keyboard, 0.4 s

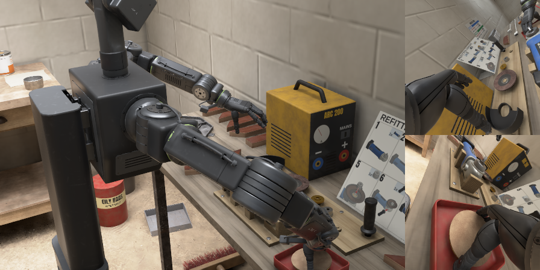R 231 849 1061, 0 100 0, 17 0 98, 81, tips 12 -15 101, 18 96 101, 4 91 104, -10 90 102, -24 85 88. L 122 688 1564, 38 92 -5, -84 37 40, 81, tips 13 10 103, 18 -89 104, 3 -90 105, -11 -90 102, -24 -88 86. Base. Camera 856, -2 41 91, 100 5 0

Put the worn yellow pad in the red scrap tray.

R> w1 x1 thumb 2 -5 -1 index 1 6 -2 middle 0 3 0 ring 0 4 -1
